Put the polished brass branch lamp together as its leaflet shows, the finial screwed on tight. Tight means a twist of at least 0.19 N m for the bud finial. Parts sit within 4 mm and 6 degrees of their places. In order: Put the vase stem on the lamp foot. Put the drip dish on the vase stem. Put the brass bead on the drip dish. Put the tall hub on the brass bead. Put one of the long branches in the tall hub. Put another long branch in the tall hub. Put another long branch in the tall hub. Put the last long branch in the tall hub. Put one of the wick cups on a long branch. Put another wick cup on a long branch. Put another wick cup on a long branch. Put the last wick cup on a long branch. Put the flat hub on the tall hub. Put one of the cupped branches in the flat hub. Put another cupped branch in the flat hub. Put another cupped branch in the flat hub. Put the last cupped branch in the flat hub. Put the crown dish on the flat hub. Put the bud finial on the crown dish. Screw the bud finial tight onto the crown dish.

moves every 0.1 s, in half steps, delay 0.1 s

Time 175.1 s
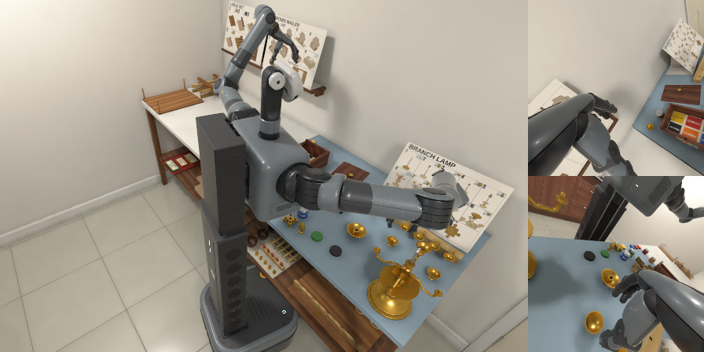C539 R642717443499600501408498539059t516509623i527585624m506585624r487540567e610630382 L528619612500600500403500475096t517513622i529394623m506393625r482393621e463639570

R501538508
Re502504507
hold
hold
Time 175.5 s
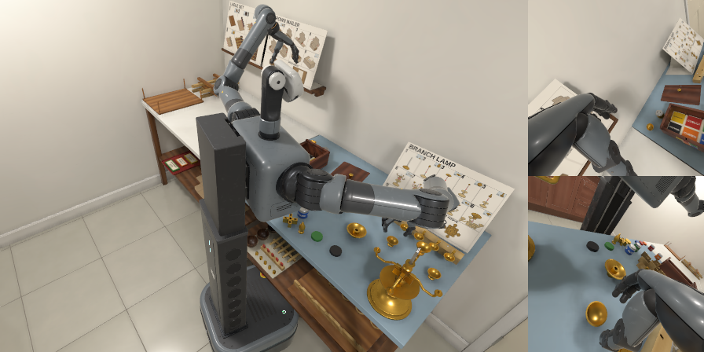C539 R642726446499600500407500536059t516509623i527585624m506585624r487540567e612635388 L528619612500600500403500475096t517513622i529394623m506393625r482393621e463639570

R494516485
R490532474
R490536477
R494532488e502512501
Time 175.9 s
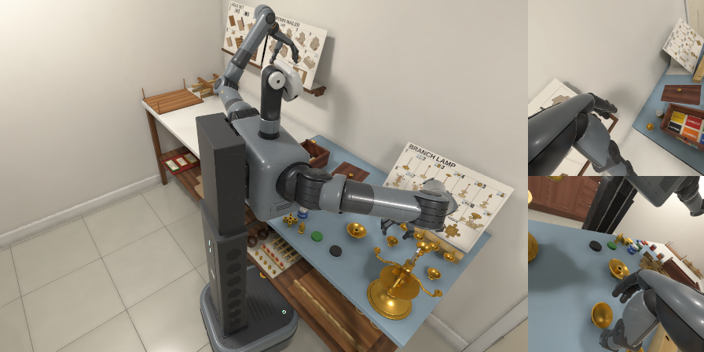C539 R641728444500600500407500536059t517509623i527585624m506585624r487540567e612636386 L528619612500600500403500475096t517513622i529394623m506393625r482393621e463639570

R498530496e501510508
R500526500
R500514500
hold
